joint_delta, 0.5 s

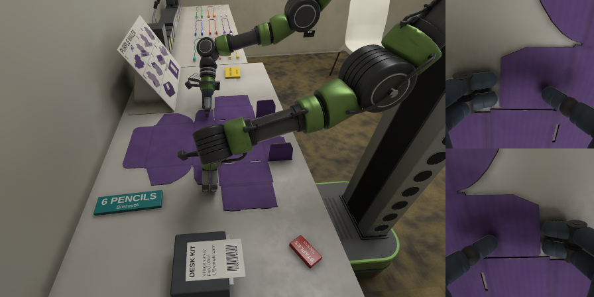R joints 4 31 46 46 -79 73, 653 -169 3, 11 8 -99, 0 -100 -8, 45, tips 0 -32 129, 12 31 130, -12 30 130. L joints 5 31 46 46 -79 73, 652 177 3, 10 -9 -99, 0 -100 9, 46, tips 0 32 129, 12 -31 131, -12 -31 130. Torso joints 748. Base. Camera 620 660 571, -2 -73 -68, -100 6 -3

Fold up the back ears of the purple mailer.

R482488539497493532491t500500500i500501500m500500500 L484486542498492532491t500500500i500500500m500499501 B500500500
